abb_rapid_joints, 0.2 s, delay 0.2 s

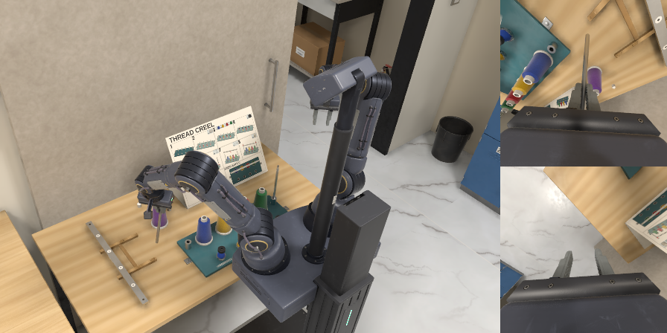R joints -10 10 -36 96 -14 68 19, 387 -410 282, 0 0 -100, 64 77 0, 43. L joints 53 15 30 112 -8 41 -70, 410 335 182, 23 -27 -93, 75 66 0, 9. Torso joints 574. Base. Camera -703 925 1436, 57 -51 -64, -62 -78 7
T_ROB_R: MoveAbsJ [-9.8,9.6,-35.6,95.9,-13.8,68.2,19.3], vmax, fine, tool0;
T_ROB_R: g_MoveTo 42.5;
T_ROB_L: MoveAbsJ [53.0,15.4,30.0,111.8,-8.2,41.0,-70.4], vmax, fine, tool0;
T_ROB_L: g_MoveTo 8.9;
Set_torso [573.5];
Set_base [0.0,0.0,0.0];

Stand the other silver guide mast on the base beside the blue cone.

T_ROB_L: MoveAbsJ [70.0,12.6,39.1,116.1,13.8,46.5,-104.2], vmax, fine, tool0;
T_ROB_L: g_MoveTo 0.0;
Set_base [0.1,0.0,0.0];
